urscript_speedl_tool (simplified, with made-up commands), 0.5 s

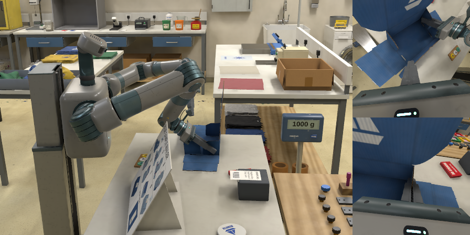R 156 789 1819, 81 58 -10, -12 0 -99, 3. L 64 701 2093, 3 87 -50, -60 -38 -71, 0. Base. Camera 1617, -1 33 95, 100 2 0

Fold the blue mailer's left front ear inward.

right: speedl(in_tool([0.000, 0.000, 0.000, 0.00, 0.00, 0.00]), a=5)
right: rq_move(255)
left: speedl(in_tool([-0.118, 0.017, 0.093, 0.25, -0.31, -0.79]), a=5)
left: rq_move(255)
set_base([0.000, 0.000, 0.000])
